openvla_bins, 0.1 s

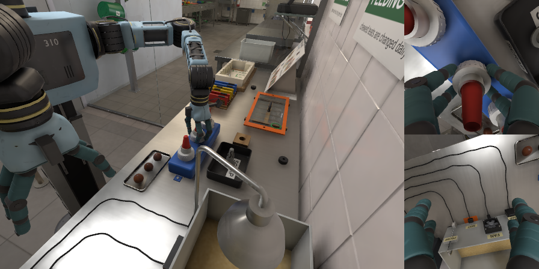R -220 87 320, -5 80 60, 61 -45 65, 112, tips 19 -66 131, 19 66 131, -19 66 131, -19 -66 131. L -16 0 734, -5 80 60, 48 54 -69, 39, tips 19 28 131, 19 -28 131, -19 -28 131, -19 28 131. Camera 515, 5 -80 -60

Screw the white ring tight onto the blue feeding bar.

128 128 128 128 128 128 255 128 128 128 128 128 128 128 128 128 128 128 128 128 128 128 129 117 120 102 128 130 128 128 126 128 128 126 128 128 130 128
